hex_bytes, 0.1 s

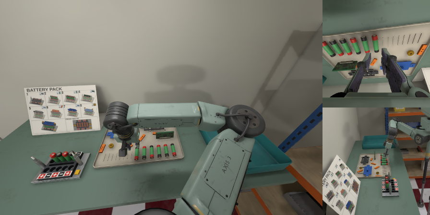R -133 452 325, 0 96 28, -100 -1 1, 28. Base. Camera 561, 0 58 81, 100 0 0

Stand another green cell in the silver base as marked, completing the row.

81D7728597E87ED7A3C54800800800
